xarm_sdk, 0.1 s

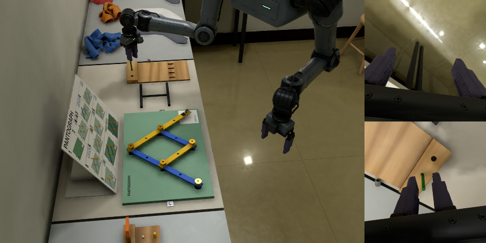R 299 -547 125, 0 1 -100, 99 16 0, 26. L 242 308 144, 0 0 -100, 0 100 0, 94. Base. Camera 1195 891 1220, -48 -56 -67, -76 65 0
right.set_servo_cartesian([298.7, -546.5, 124.9, -179.9, -0.4, 99.5])
right.set_gripper_position(233)
left.set_servo_cartesian([242.3, 308.0, 144.3, -180.0, 0.0, -180.0])
left.set_gripper_position(850)
base.move(0.0, 0.0, 0.0)

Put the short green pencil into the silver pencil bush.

right.set_servo_cartesian([293.9, -572.4, 122.9, -180.2, 0.1, 100.0])
left.set_servo_cartesian([242.2, 308.3, 144.3, -180.0, 0.0, -180.0])
base.move(-0.1, 0.0, 0.0)
